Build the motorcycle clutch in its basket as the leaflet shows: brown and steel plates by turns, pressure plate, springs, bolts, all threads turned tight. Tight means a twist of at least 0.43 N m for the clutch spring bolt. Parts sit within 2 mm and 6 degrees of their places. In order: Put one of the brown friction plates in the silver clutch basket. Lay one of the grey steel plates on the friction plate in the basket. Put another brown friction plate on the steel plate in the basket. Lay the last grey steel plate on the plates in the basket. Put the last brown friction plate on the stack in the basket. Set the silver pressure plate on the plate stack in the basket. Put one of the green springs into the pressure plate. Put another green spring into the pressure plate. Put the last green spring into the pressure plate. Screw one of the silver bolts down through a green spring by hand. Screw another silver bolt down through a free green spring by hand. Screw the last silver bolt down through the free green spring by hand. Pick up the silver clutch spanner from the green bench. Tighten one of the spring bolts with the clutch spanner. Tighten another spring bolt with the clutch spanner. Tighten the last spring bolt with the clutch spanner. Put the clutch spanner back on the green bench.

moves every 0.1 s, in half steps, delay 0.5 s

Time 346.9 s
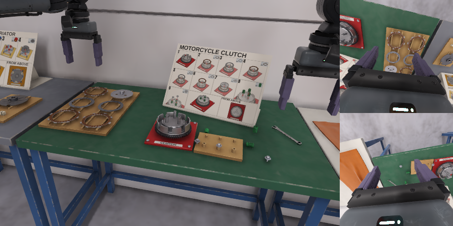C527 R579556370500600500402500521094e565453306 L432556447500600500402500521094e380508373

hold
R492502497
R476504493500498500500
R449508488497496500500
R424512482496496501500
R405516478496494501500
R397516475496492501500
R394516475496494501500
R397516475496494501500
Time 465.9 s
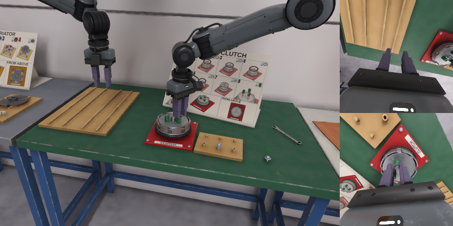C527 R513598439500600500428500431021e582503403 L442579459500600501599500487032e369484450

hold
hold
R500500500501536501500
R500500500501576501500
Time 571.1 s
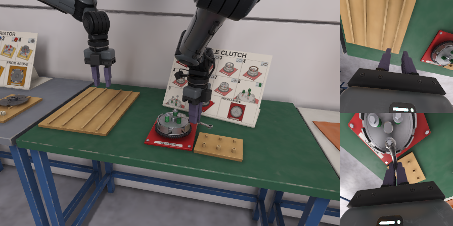C527 R525599429500600500568500574010e523495356 L442579459500600500599500487032e369484450

R490500499500522500500e501498499
R492500500499516501500e500498500
R493500499501514501500e499500499
R494500500501510501500
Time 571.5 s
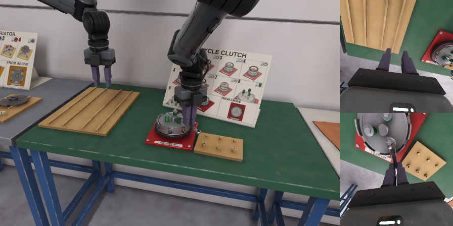C527 R519599425501600500592500538010e523493353 L442579459500600500599500487032e369484450

R496500501500508500500
hold
hold
R500500503499498501500
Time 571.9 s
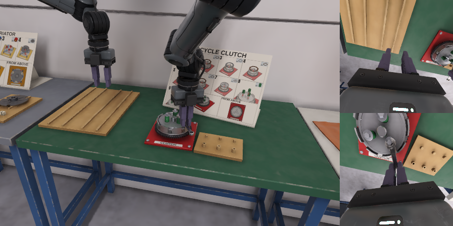C527 R517599424500600500597500523010e524493353 L442579459500600500599500487032e369484450

R506500503499490501500
R507500504500488500500
R507500504500488500500
R506500503500492500500
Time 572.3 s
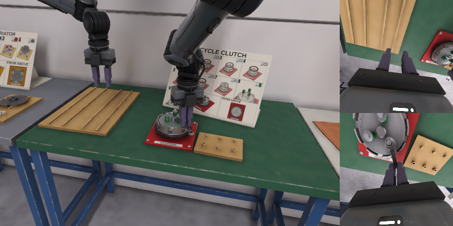C527 R517599424501600500598499522010e524493353 L442579459500600500599500487032e369484450

R504500499
R507500493
R510500487
R509500489
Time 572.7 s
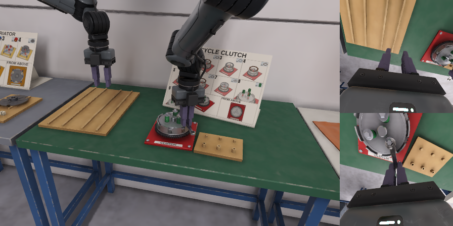C527 R518599424500600499596500529010e526494353 L442579459500600500599500487032e369484450

R506500494e507496493
hold
hold
hold
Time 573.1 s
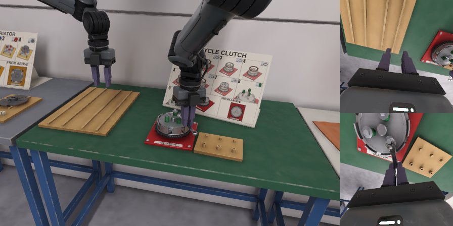C527 R519599424500600499595500531010e527494352 L442579459500600500599500487032e369484450

hold
R499490499
R500482500
R511486503
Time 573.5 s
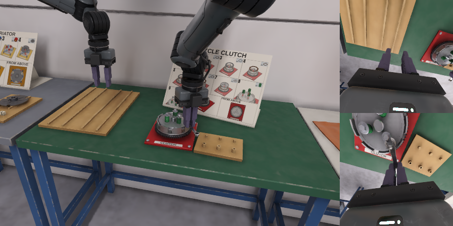C527 R520599422500600500595500531010e528493351 L442579459500600500599500487032e369484450

R527494504
R549498510
R566498516e510502501
R579500520e507506504
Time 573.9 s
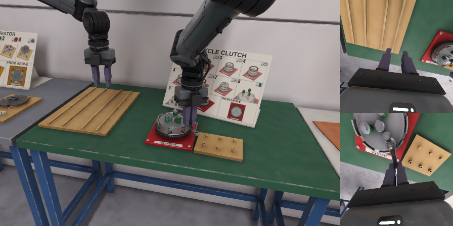C527 R520598422500600500595500531010e528493351 L442579459500600500599500487032e369484450

R585500520e499508510
R586500519e493510516
R588500520500498500500e491514523
R586500522e490518530
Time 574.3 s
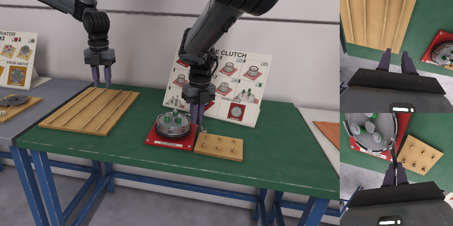C527 R528596424500600499595500531010e529492350 L442579459500600500599500487032e369484450

R585500520e491520537
R586500519501500499500e495522541
R588498520e502524545
R586498519e510526550
